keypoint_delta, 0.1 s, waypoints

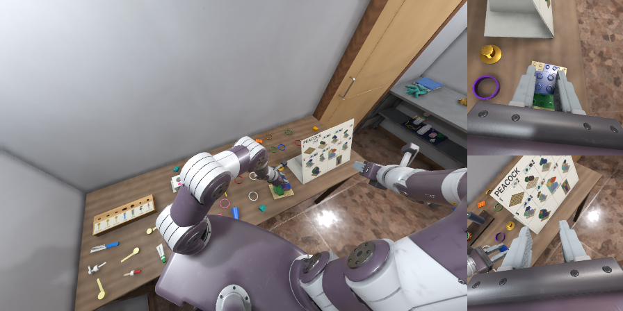R 481 486 306, 23 70 67, 94 0 -33, 43. L 280 781 415, 68 70 20, 27 1 -96, 30. Base. Camera 904, 0 80 60, 100 0 0

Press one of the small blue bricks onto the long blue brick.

R500500500500500500501500500 L519516498492500525509501467 B500500500
